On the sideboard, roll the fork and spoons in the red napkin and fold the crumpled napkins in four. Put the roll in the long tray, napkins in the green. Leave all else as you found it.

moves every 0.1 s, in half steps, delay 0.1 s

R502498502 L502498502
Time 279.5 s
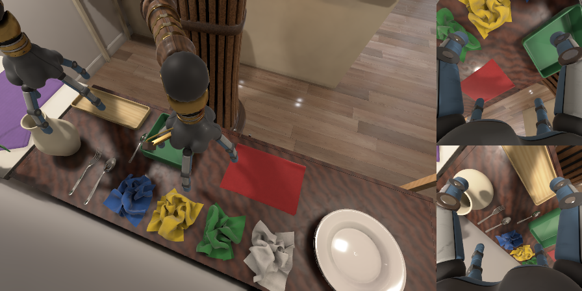C561 R390626361500600500598500479195t500390679i609500679m500609679r391500679e341562452 L491634320500600500402500521196t500610679i610500679m500390679r390500679e468570422

B500503499
B502510498
B504519495
B505529493
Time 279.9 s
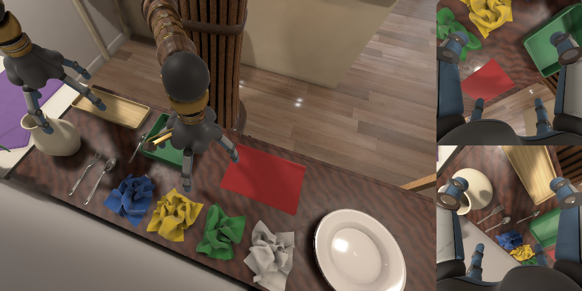C561 R391626360501600500598499479195t500390679i609500679m500609679r391500679e343562452 L493633320501600500402501521196t500610679i610500679m500390679r390500679e469570421

B506538491
B508545489
B510551487
B511557486
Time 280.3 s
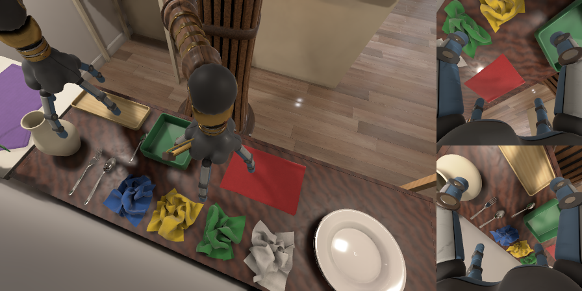C561 R405626356500600500597500476195t500390679i609500679m500609679r391500679e357562450 L505634312500600500403500524196t500610679i610500679m500390679r390500679e483570416

B511561485
B511563484
B512565484
B512565484
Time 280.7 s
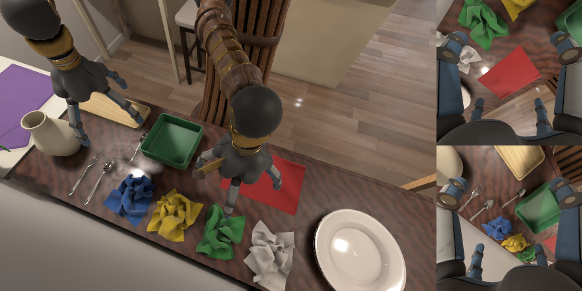C561 R424626349500600500596500471195t500390679i609500679m500609679r391500679e380562446 L522634301500600500404500529196t500610679i610500679m500390679r390500679e504570406

B511564485
B511561486
B510556486
B509550487
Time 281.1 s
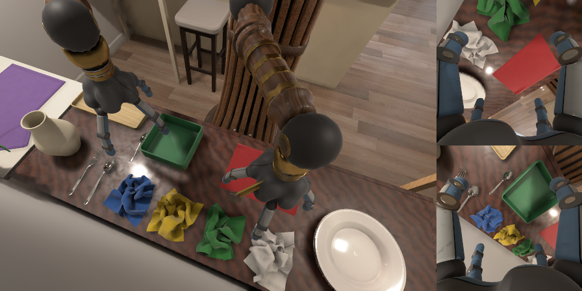C561 R444626341500600500594500467195t500390679i609500679m500609679r391500679e405562440 L540634288500600500406500533196t500610679i610500679m500390679r390500679e527570394

B508544489
B507536491
B505528493
B503519495
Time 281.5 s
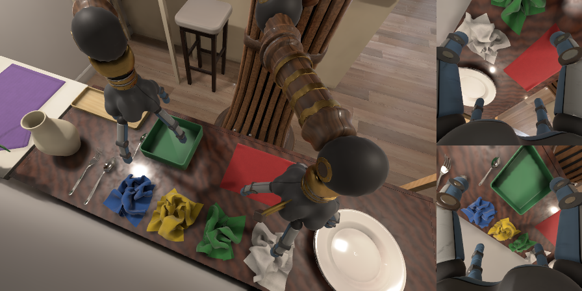C561 R457626336500600500593500464195t500390679i609500679m500609679r391500679e422562435 L551634280500600500407500536196t500610679i610500679m500390679r390500679e542570385

B501509498
hold
hold
hold
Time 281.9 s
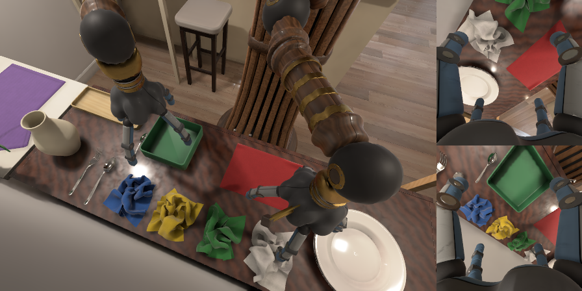C561 R459626335500600500593500463195t500390679i609500679m500609679r391500679e427562434 L553633278500600500407500537196t500610679i610500679m500390679r390500679e546570382

hold
hold
hold
hold
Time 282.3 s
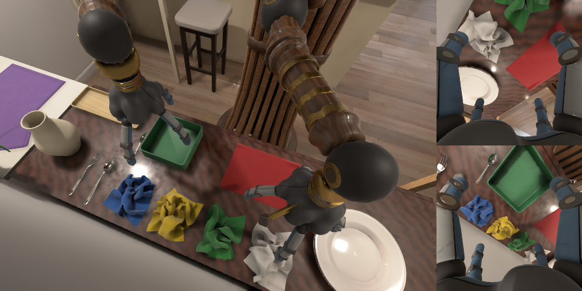C561 R459626335500600500593500463195t500390679i609500679m500609679r391500679e427562434 L553634278500600500407500537196t500610679i610500679m500390679r390500679e546570382

hold
hold
hold
hold
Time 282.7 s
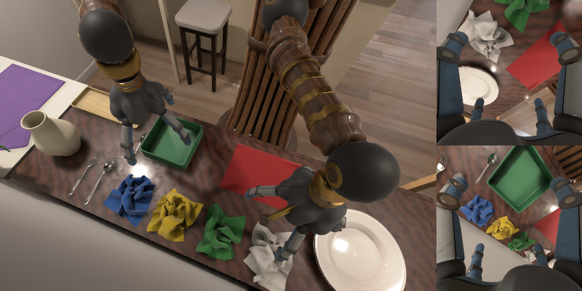C561 R459626335500600500593500463195t500390679i609500679m500609679r391500679e427562434 L553633278500600500407500537196t500610679i610500679m500390679r390500679e546570382

R504496501e499504494 L504498501e499502494
Re496508493 Le496506493
Re496512493 Le494510493
Re494514493 Le494514493
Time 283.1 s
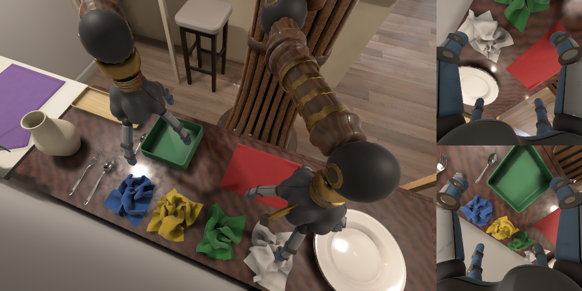C561 R459626335500600500593500463195t500390679i609500679m500609679r391500679e426563433 L553633278500600500407500537196t500610679i610500679m500390679r390500679e546571382

Re494516491 Le492518492
Re493520489 Le491520490
Re491522490 L504496501e491522490
Re491524488 Le489522490
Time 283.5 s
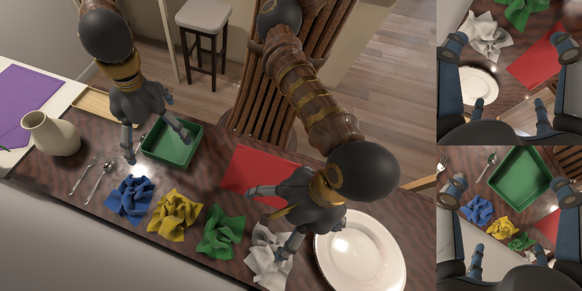C561 R459626335500600500593500463195t500390679i609500679m500609679r391500679e425567433 L553633278500600500407500537196t500610679i610500679m500390679r390500679e545575382

Re491524488 Le489524488
Re491524488 Le489524488
Re493524487 L502500501e489524488
Re493524487 Le491524488
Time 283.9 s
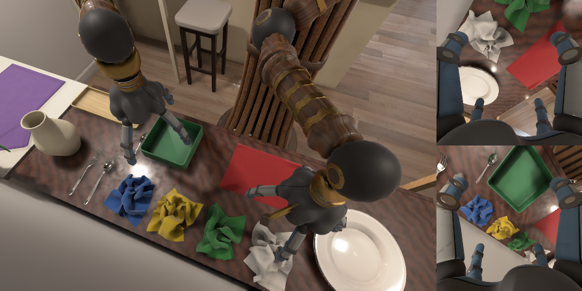C561 R459625335500600500593500463195t500390679i609500679m500609679r391500679e423573431 L553633278500600500407500537196t500610679i610500679m500390679r390500679e542581381

Re493524487 Le491522488
Re493522487 Le491522488
Re493520487 Le491520488
Re493518489 Le493518489
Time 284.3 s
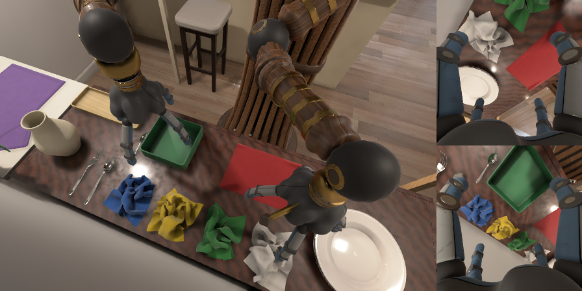C561 R459625335500600500593500463195t500390679i609500679m500609679r391500679e421578429 L553633278500600500407500537196t500610679i610500679m500390679r390500679e540587379

Re495514489 L502500501e493514489
R502500500e496512491 Le494510491
Re498508492
hold
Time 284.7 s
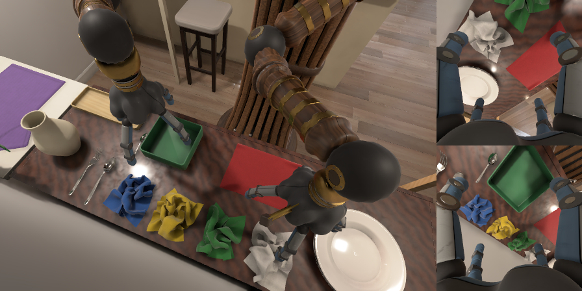C561 R459626335500600500593500463195t500390679i609500679m500609679r391500679e420582427 L553633278500600500407500537196t500610679i610500679m500390679r390500679e539590378

hold
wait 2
Ri503500499r497500499
Ri512500495r488500495
Ri521500490r479500490
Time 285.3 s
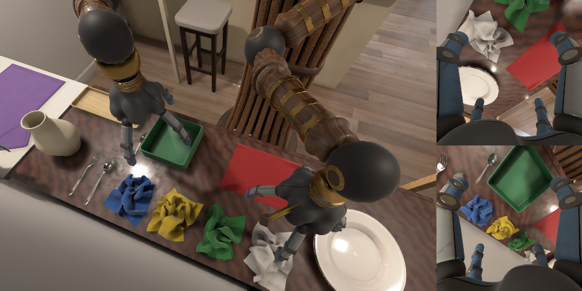C561 R459626335500600500593500463195t500390679i611500678m500609679r389500678e420582427 L553633278500600500407500537196t500610679i610500679m500390679r390500679e539591378

Ri524500487r476500487
Ri520500487r480500487
Ri516500489r484500489
Ri511500491r489500491
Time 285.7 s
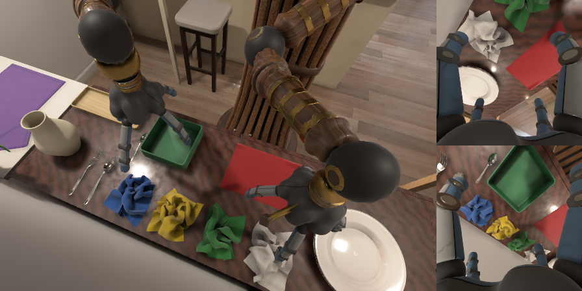C561 R459626335500600500593500463195t500390679i637500664m500609679r363500664e420582427 L553633278500600500407500537196t500610679i610500679m500390679r390500679e539591378

hold
hold
R500498502500504500500t500501500m500499500e496494499 L506500501500504500500t500499500i499500500m500501500r501500500
R499500502500508500500t500503500m500498500e490484500 L509500502500508498500t500498500i498500500m500502500r502500500e491490498
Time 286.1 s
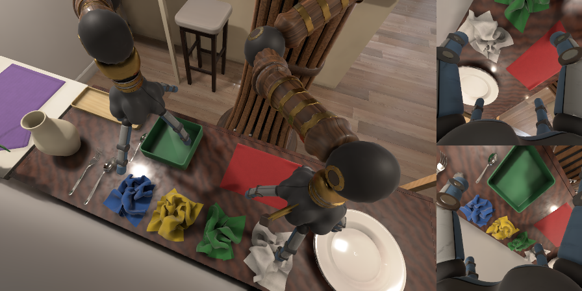C561 R459626335500600500593500463195t500390679i646500657m500609679r354500657e420582427 L553633278500600500407500537196t500610679i610500679m500390679r390500679e539591378

R494500501500514500500t500506502i498500502m500491503r502500502e484472502 L513500501500512498500t500495502i492500503m500508503r508500503e484478502
R492500502500520500500t500502500i500500501m500499500r500500501e481464505 L515498503498516499500t500498500i498500500m500502500r502500500e482476504
R488500503500524500500t500502501m500496501e481462505 L519500504497522497500t500497501i495500502m500505502r505500502e485480506
R488500501500526500500t500510502i495500504m500485503r505500504e482462504 L523500503497526495500t500489503i483500504m500517504r517500504e486480503
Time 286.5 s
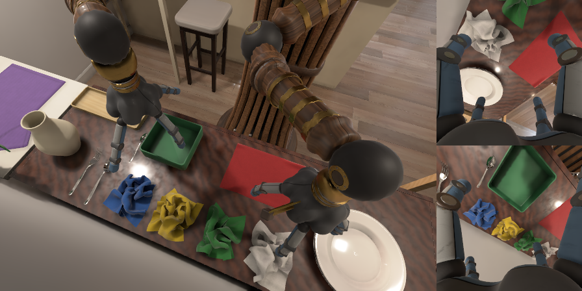C561 R457626335500600500588500453189t500395680i646500658m500604680r354500658e416576428 L555634278501600499411502545191t500606680i605500680m500395680r395500680e536588379

R488500501500528500500t500502499i499500500m500499499r501500500e482462504 L525500502499526494500t500498499i499500499m500501499r501500499e488480503
R486502501500528500500t500501498i502500498m500501498r498500498e485464506 L523500501499526494500t500500498i502500497m500498497r498500497e488480503
R486502501498528500500t500499498m500504497e491482506 L523500503497526495500t500502497i506500496m500494496r494500496e487482505
R486502501498528500500t500503499m500499498 L526500504497528495500t500497499i500500498m500500498r500500498e489484507
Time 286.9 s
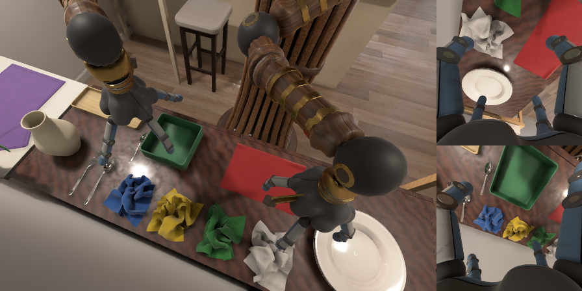C561 R453627335500600500574500433182t500399679i641500662m500600680r359500662e413568429 L560634278505600497424506565183t500602679i601500680m500400680r400500680e533583380

R484500502500528500500t500505500m500497499 L525500502497528495500t500495500i496500500m500504500r504500500e499498504
R486500501500528500500t500505500m500496500 L525500502497526495500t500492501i489500502m500511502r511500502
R488502501500528500500m500495500 L525502502499526494500t500498500i498500500m500502500r502500500
R488502501500528500500t500502500m500495500 L523502503499526496500t500498500i497500500m500503500r503500500
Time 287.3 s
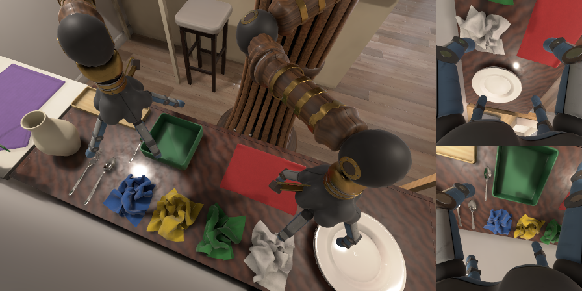C561 R449628335500600500558500418173t500404679i642500661m500597679r358500661e413569431 L565634279508599493440510579170t500595679i594500680m500406680r406500680e533583382

R488502501500528500500t500502500m500495500 L523500503497524497500i498500499m500502499r502500499
R486500501500528500500t500502500m500495500 L523500503497524497500t500498499
R484500502500528502500t500503500m500495500e500504502 L523500503499526494500t500497500i497500500m500503500r503500500
R486502501500528502500t500505500m500495500e494490501 L523500503497526495500t500496500i496500500m500504500r504500500
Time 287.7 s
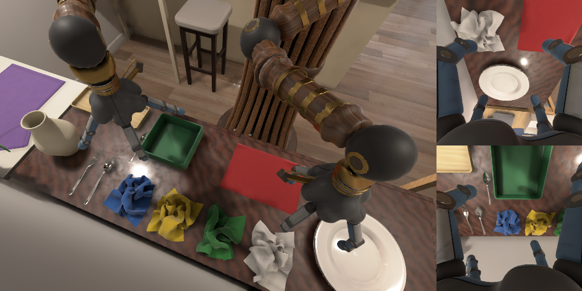C561 R446628335501600500541500409165t500407679i642500661m500591679r358500661e414572433 L570635279509599490455513588167t500594679i592500679m500408679r408500679e536589384

R486502501500528500500t500503500m500495500e497492503 L525502502497528497500t500496500i496500500m500504500r504500500
R486502501498528500500t500505500m500494500e501502504 L527502502499528496500t500496500i496500500m500504500r504500500
R488502501498528500500t500503500 L528502504499526494500t500497500i496500500m500504500r504500500
R488502501500528500500t500505500m500494500 L524502505497526495500t500497500i496500500m500504500r504500500
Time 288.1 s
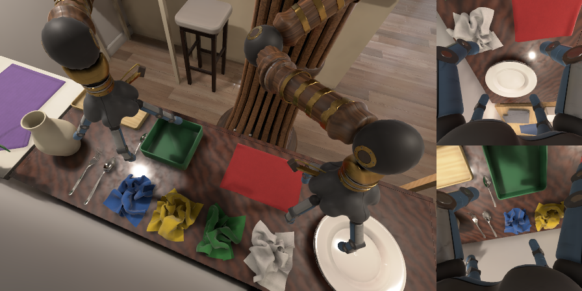C561 R442629335500600500516500401152t500413679i642500661m500584679r358500661e413571434 L575635279511598486479516596157t500589679i588500679m500412679r412500679e539595385

R485502499500528500500t500502500m500498500 L523500503497526497500t500497500i496500500m500504500r504500500e514518505
R488504501500528502500t500506500i502500498m500488500r498500498 L525500502499526496500t500497500i496500500m500504500r504500500
R488504501500528502500t500500499i504500497m500497500r496500497 L525502502499526496500t500496500i495500500m500505500r505500500
R487504499500528500500t500505500m500495500 L525502502497526497500i495500500m500505500r505500500
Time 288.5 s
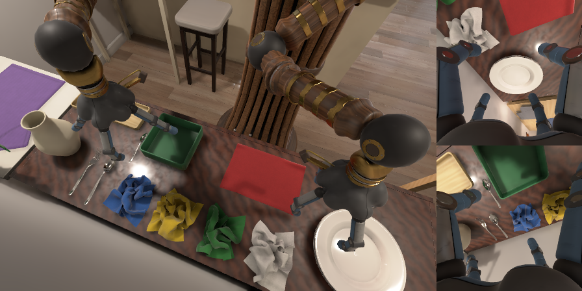C561 R438630335500600500494500400139t500418679i642500661m500576679r358500661e414574435 L580635279511598482500518598149t500585679i583500679m500417679r417500679e543600386

R488504501500528500500 L523500503497526495500t500496500i495500500m500505500r505500500
R490504500500528500500t500507500m500496500e502504500 L523500503497526495500t500494500i495500500m500505500r505500500
R490504500498528500500t500504500m500498500e494486499 L525502502497526497500t500496500i495500500m500505500r505500500
R488504501499528502500t500506500i497500503m500488499r503500503e488476501 L527502502499528496500t500495500i495500500m500505500r505500500e508508500
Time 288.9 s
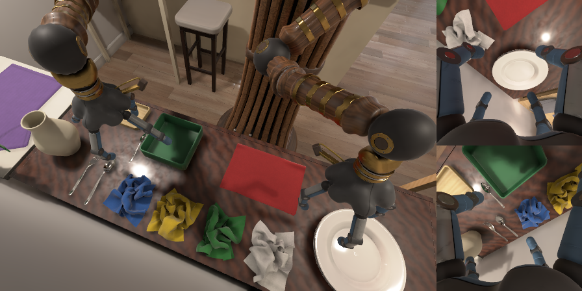C561 R435632334500600500472500404131t500423679i646500658m500574679r354500658e415576435 L585636280510597477521520596137t500579679i577500679m500423679r423500679e548606387

R484506500500528502500t500499500i500500499m500498500r500500499e494488499 L528500504499528494500t500498500i496500500m500504500r504500500e506506501
R479508499500528500500t500504500m500495500e502504500 L523500503497526497500t500497500i495500500m500505500r505500500
R479512499500526500500t500505500i501500499r499500499e506512499 L523502503497526497500t500495500
R479512499500526500500t500507500m500495500e506512499 L523502503497526497500t500495500i495500500m500505500r505500500
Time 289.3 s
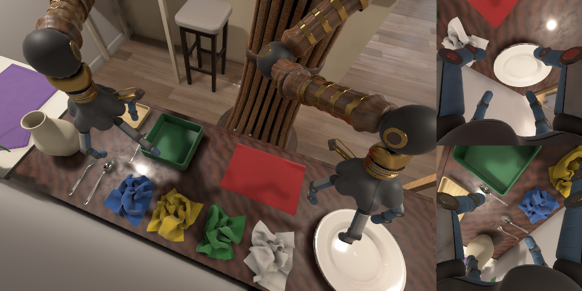C561 R431634334500600500454500411124t500425679i643500660m500568678r357500660e414573436 L589636280509596474539520590129t500576679i572500679m500428679r428500679e552609388

R483510498500526500500t500505500e506512499 L523500503499526496500t500495500
R483512498498528500500t500507500m500495500e506512499 L525500502499526494500t500495500i495500500m500505500r505500500
R483514498498528500500t500505500m500495500 L525502502497524495500t500495500i496500500m500504500r504500500e510508500
R481514498500528502500t500505500m500495500 L525502502497524497500t500495500i495500500m500505500r505500500e494496499
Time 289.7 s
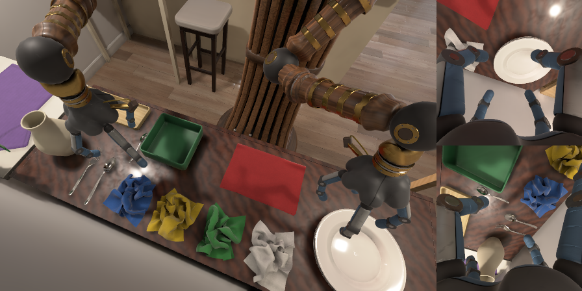C561 R427637333500600500436500423111t500433679i644500659m500564679r356500659e415576437 L594636280507596471558520579118t500570679i567500679m500433679r433500679e558614388

R481514498500528502500t500505500m500495500 L523500503497526497500t500495500i496500500m500504500r504500500e503502495
R483514498500526500500t500505500m500495500 L523500503497526497500t500495500i495500500m500505500r505500500e519516495
R483514498500526500500t500505500m500495500 L528502504499528494500t500495500i496500500m500504500r504500500e530522495
R485514497498526500500t500505500m500495500 L530502503499528494500t500496500i493500499m500507499r507500499
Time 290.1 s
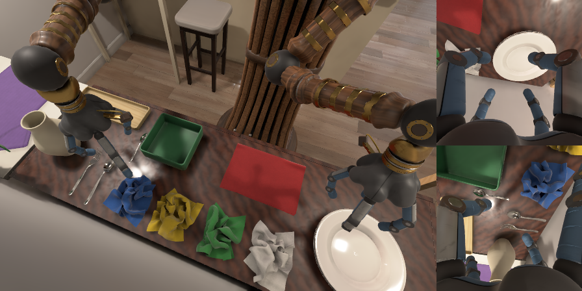C561 R421641332500600500419500441097t500441679i644500659m500557679r356500659e416579436 L599637280503595468575519563105t500562679i562500679m500438679r438500679e560616388

R483516498499528502500t500505500m500496500 L527502502497528497500t500487497i480500495m500520495r520500495
R483516496500528502500t500505500m500496500 L525502502497526497500t500496500i496500500m500504500r504500500
R483516496500528500500t500505500m500496500 L523500503497526497500i499500501m500501501r501500501
R483514498498528500500t500505500m500496500 L523500503497526497500t500495500i494500500m500506500r505500500
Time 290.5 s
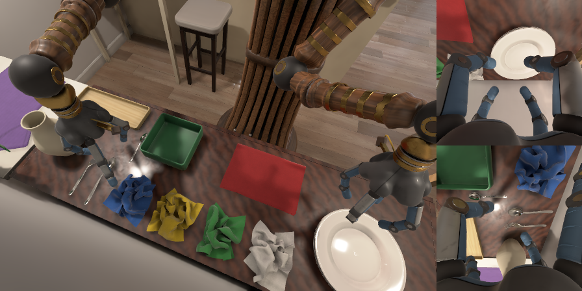C561 R417645331500600500408500460085t500447679i644500659m500552679r356500659e418582435 L605637280500594466588517545085t500554678i550500677m500450677r450500677e568622387

R483514498499526502500t500505500m500496500 L525502502499526496500t500499501i500500501m500500501r500500501
R485514497500526502500t500505500m500496500 L525502502499526496500t500498500i497500500m500503500r503500500e526514490
R485514495500526500500t500505498m500496499 L525502502497526497500t500490497i486500496m500514496r514500496
R483514496500526500500t500505496m500496497e504504491 L525502502497526497500t500496500i498500500m500502500r503500500
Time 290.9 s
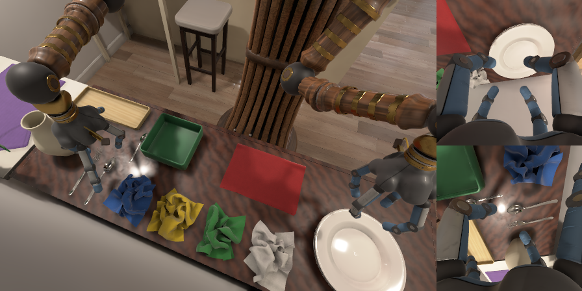C561 R413649330500600500402500480074t500454679i644500659m500547678r356500659e420585435 L609638281496594465596514526081t500552678i548500678m500452678r451500678e575626386

R481516498500528500500t500505494m500495495e504504491 L525500502497528497500t500497501
R481514498499528502500t500505499i501500499m500492498r499500499 L527500502497528495500t500499500i497500500m500503500r502500500
R483514498499528502500t500512496i498500502m500482493r502500502 L527502502497528495500t500488496i482500494m500518494r518500494
R485514497500528500500t500502495i502500498m500497494r498500498 L525502502497526497500t500497501i498500501m500502501r502500501
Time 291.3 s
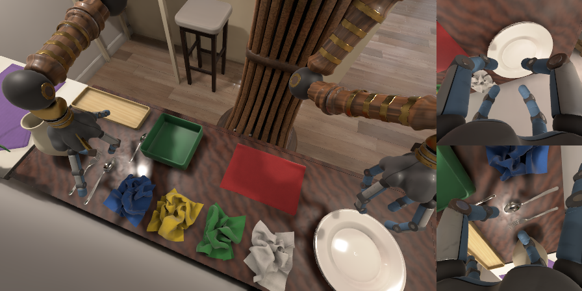C561 R408653329500600500400500502059t500460674i644500660m500540675r356500660e422587433 L615638281492593465599510505068t500545678i542500677m500458677r458500677e583630385

R483516498500526500500t500499495 L525502502497526497500t500500502i504500503m500496503e526508488
R483514498500526502500t500497496m500505496 L523500503497526497500t500503502i503500503m500497503r497500503e524506488
R485512497499524502500t500502494m500499494 L521500501499522496500t500491496i486500495m500514495r514500495
R489510496498520500500t500503495m500496495 L519500502500518498500t500499500i499500500m500501500r501500500
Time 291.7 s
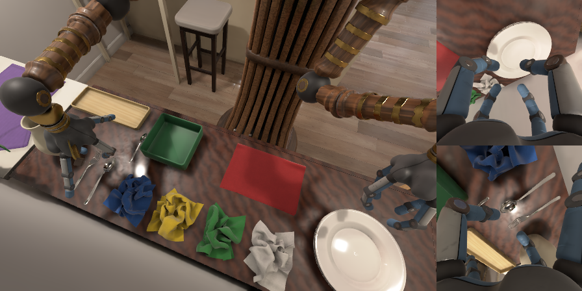C561 R404656329500600500403500523054t500463668i643500660m500536667r357500660e423590431 L619638281488593465599507484062t500542678i539500678m500461678r461500678e591632383

R494508499500514500500t500503496 L513502503498512500500t500492498i491500497m500509497r509500497
R496502501500508502500t500503500i501500499m500494497r499500499 L506500501498506500500t500503502i508500503m500492503r492500503
Rt500508497i498500501m500487492r502500501
Rt500501500i503500497m500501500r497500497 Lt500504502r492500503
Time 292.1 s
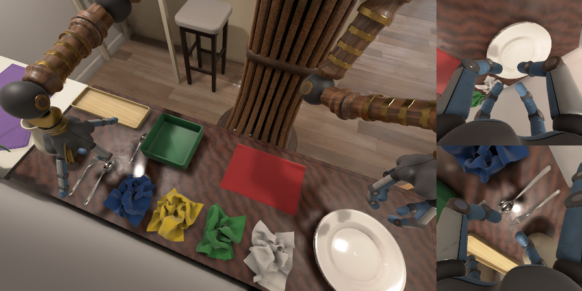C561 R402658328500600500405500532043t500467664i642500661m500530662r358500661e424591430 L621638281486593466597506476053t500538677i534500677m500466677r466500677e594633382

Rt500498500
Ri509500492r495500496 L504500501
Ri505500496r495500496
Ri505500496r495500496
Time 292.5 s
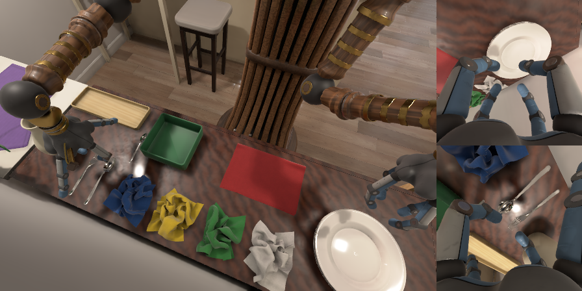C561 R402658328500600500405500532045t500467663i644500660m500532662r358500661e424591430 L621638281486593465597506477060t500540679i539500679m500461679r460500679e594633382

R504496501i501500499 L505500503e489496496
Le485494495
R504496501i501500499
hold
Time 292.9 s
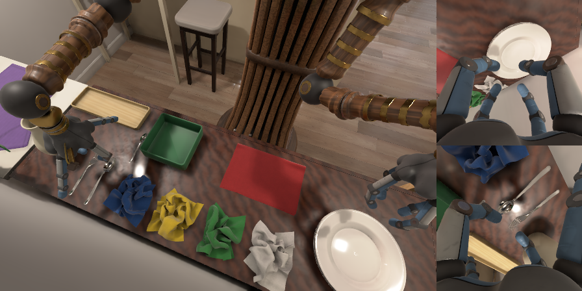C561 R402658328500600500405500532046t500467663i644500659m500533663r354500658e424591430 L622638281486593465597506477060t500540679i539500679m500461679r460500679e593633381

hold
hold
R502502500500498500500
R502508500500496500500t500502500i502500498m500498500
R501518496500492500500t500501499i501500499m500497499r501500501e500496490
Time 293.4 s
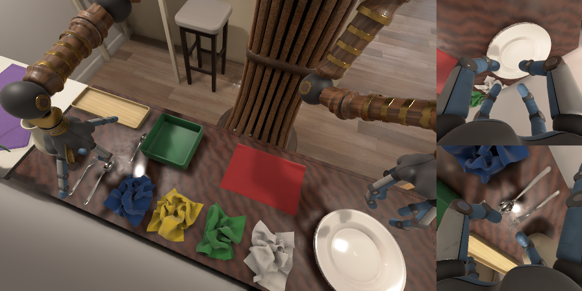C561 R402659328500600500405500531046t500467663i644500659m500533663r354500657e424591430 L622639281486593465597506477060t500540679i539500679m500461679r460500679e593633381

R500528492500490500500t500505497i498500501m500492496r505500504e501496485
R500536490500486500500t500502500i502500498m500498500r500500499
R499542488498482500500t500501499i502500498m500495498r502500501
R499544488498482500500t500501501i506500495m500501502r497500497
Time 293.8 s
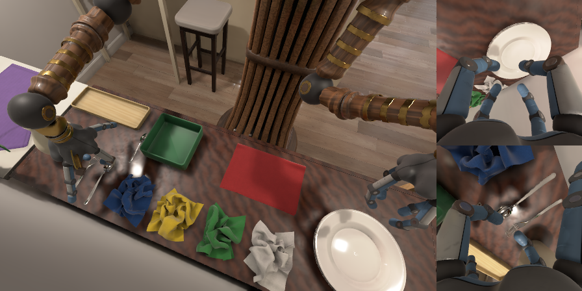C561 R401666326500600500402500522037t500471662i641500662m500528661r357500659e425591428 L622639281486593465597506477060t500540679i539500679m500461679r460500679e593633381

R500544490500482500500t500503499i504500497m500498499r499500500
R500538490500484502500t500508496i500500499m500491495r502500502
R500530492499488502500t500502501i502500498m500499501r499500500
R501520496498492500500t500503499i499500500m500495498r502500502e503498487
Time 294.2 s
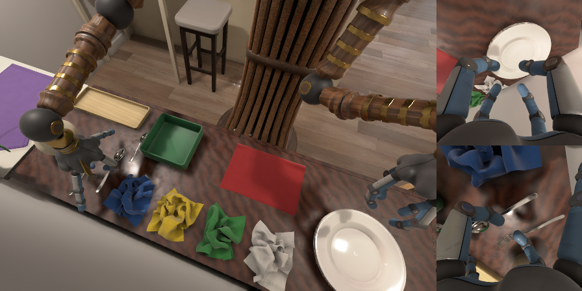C561 R401676323500600500400500509027t500476659i642500660m500522659r356500660e427592424 L622639281486593465597506477060t500540679i539500679m500461679r460500679e593633381

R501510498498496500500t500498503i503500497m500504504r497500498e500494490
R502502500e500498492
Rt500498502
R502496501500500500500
